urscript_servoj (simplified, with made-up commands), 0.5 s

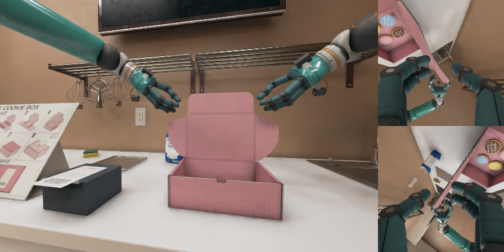R joints 102 64 -82 68 -33 51 -6, 648 -143 1175, 37 76 -53, -81 -1 -58, 34, tips 0 -26 145, 12 25 147, -12 25 147. L joints 114 62 -107 67 -10 47 -20, 651 137 1173, 37 -77 -53, 81 -1 58, 34, tips 0 26 146, 12 -25 147, -12 -24 146. Torso joints 482. Base. Head 9 2. Camera 198 15 1107, 99 16 -3, 16 -99 0
right: servoj([1.7760, 1.1122, -1.4397, 1.1835, -0.5802, 0.8853, -0.1128])
right: rq_move(187)
right: set_thumb([0.000, -0.026, 0.145])
right: set_index([0.012, 0.025, 0.147])
right: set_middle([-0.012, 0.025, 0.147])
left: servoj([1.9945, 1.0791, -1.8616, 1.1653, -0.1753, 0.8157, -0.3472])
left: rq_move(186)
left: set_thumb([0.000, 0.026, 0.146])
left: set_index([0.012, -0.025, 0.147])
left: set_middle([-0.012, -0.024, 0.146])
set_torso([0.482])
set_base([0.000, 0.000, 0.0000])
set_head([0.1618, 0.0275])

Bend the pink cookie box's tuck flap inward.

right: servoj([1.8095, 1.0592, -1.4670, 1.2551, -0.6333, 0.7718, -0.0424])
right: set_thumb([0.000, -0.026, 0.146])
right: set_middle([-0.012, 0.024, 0.147])
left: servoj([2.0294, 1.0237, -1.8922, 1.1940, -0.1584, 0.7536, -0.3358])
left: rq_move(185)
left: set_thumb([0.000, 0.026, 0.145])
left: set_middle([-0.012, -0.025, 0.146])
set_head([0.1604, 0.0276])
